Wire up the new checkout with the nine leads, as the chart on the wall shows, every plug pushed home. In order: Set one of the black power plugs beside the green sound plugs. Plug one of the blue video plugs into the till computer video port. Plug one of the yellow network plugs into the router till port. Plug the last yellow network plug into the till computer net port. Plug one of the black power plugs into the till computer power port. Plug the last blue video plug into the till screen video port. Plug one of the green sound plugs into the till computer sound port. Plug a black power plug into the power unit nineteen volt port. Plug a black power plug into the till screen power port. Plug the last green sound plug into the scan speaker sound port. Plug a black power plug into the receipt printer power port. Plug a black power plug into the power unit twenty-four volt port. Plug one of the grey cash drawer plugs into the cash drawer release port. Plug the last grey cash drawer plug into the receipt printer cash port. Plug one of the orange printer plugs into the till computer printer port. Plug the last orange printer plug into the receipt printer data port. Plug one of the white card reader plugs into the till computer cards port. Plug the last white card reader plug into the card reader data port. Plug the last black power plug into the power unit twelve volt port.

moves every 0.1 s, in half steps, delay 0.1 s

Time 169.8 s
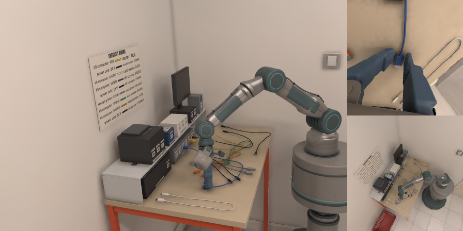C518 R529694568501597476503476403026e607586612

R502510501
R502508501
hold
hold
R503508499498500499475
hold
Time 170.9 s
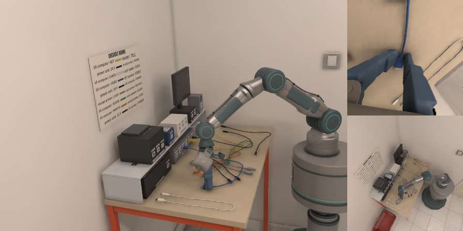C518 R529695568501597476503476403019e607587612

hold
R503496499
R503484499
R503460499
R505436503
R511422509500504500500
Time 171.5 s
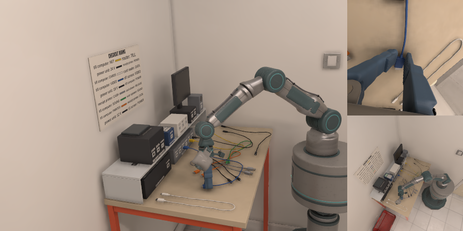C518 R529690568501597476503476403019e609584613

R519414515500508500500
R529404525500512500500
R538394535500516500500
R542388539501518498500
R544386540501520498500
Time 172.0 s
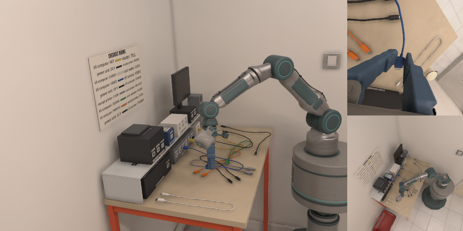C518 R535666574498597476493476403019e623569620

R546390544500520500500
R549394552502518501500
R551404565501516503500
R552412575503516504500
R555416583502516505500
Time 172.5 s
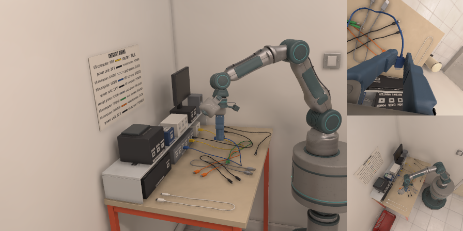C518 R549638590491597477476475406019e644555629

R555420586504516505500
R553426589504514505500
R549434593504514505500
R541454603503510504500
R532478611502506501500
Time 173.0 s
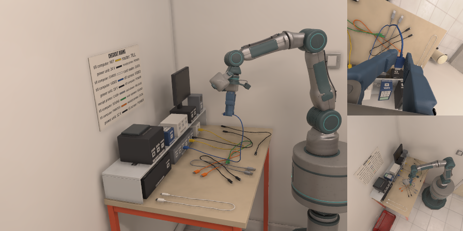C518 R561621611484597480466476409019e666548638

R523498620
R518510624
R514516627
R513516629
R511514632
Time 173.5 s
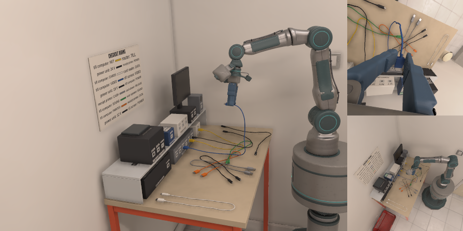C518 R566622642483597480465475410019e669548642

R502514636
R475516648502500497500
R448520656500500496500
R432532643498498495500
R429544619498498495500
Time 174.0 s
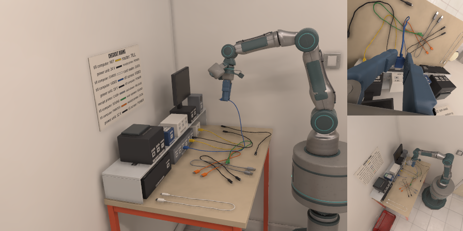C518 R558628682486597478465475410019e652553655

R435560597500498496500
R441570586499500497500
R444576581499500497500
R445574575
R451570560501498498500
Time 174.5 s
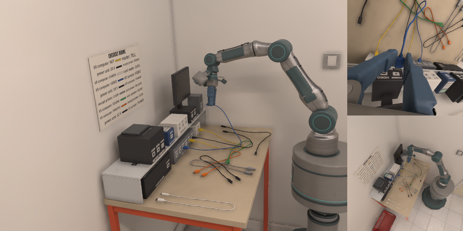C518 R542645705491597476464475410019e629568672

R462558543
R477540524
R487522511
hold
hold
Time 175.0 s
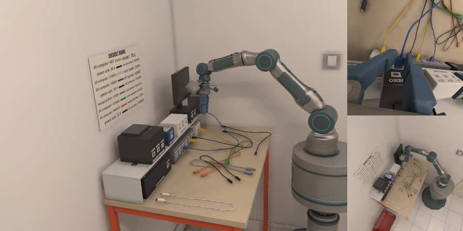C518 R537654712491597477465475410019e622576677

hold
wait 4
R501500498
R502500497
R502498497
hold
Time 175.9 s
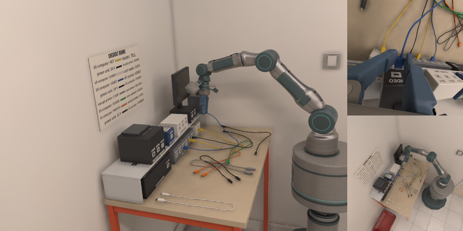C518 R536655711491597477465475410019e622576677

hold
R495496502
R488496505501502503500
R482498504
R482500504500502504500
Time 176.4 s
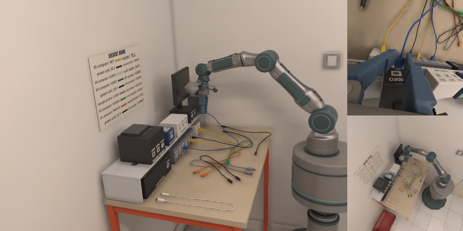C518 R534654712490597477464475410019e621577678

R486502501501502503500
R493502501
R496500500
R497500501
R497498501
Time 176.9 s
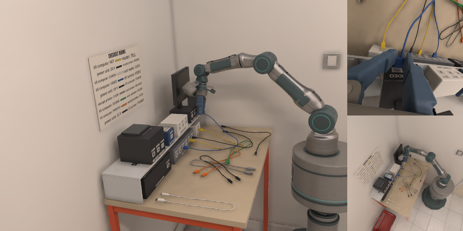C518 R531655713489597477464475410019e619579679

R496498500
hold
hold
hold
R495498502
R492498502
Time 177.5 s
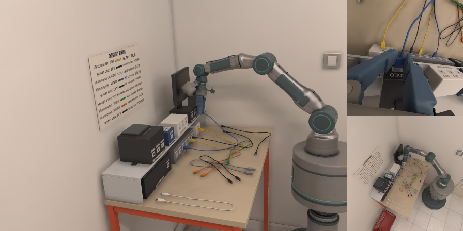C518 R531655713489597477463475410019e618580679

R488498505
R485498506
R485498506
hold
hold
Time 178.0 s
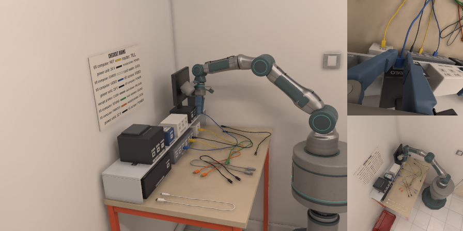C518 R530655714490597477463475410019e617582680

R496498500
hold
hold
R501498498
R504498497
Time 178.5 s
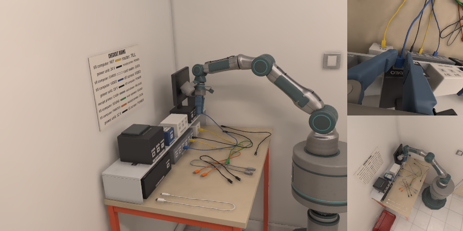C518 R530655714489597477464475410019e617582680

hold
hold
R504498497
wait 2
R504498497500500500510
R504498497500500500509
hold
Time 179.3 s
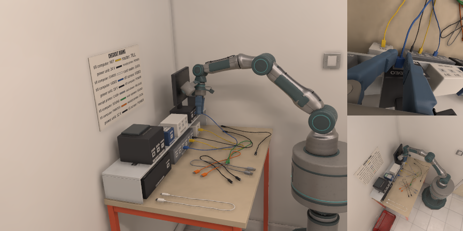C518 R530655714489597477464475410023e618580679

hold
hold
hold
R502488501
R503468504
R504458500500496500522
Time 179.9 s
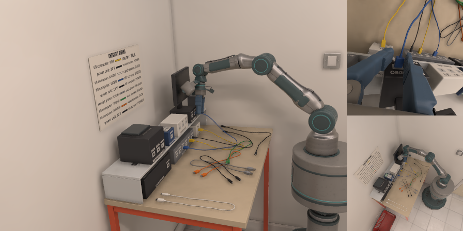C518 R530652714489597477464475410029e618580679

R509462491500490500500
R519476465503472499500
R532488433505450498500
R541494410508434498500
R544498408508430498500
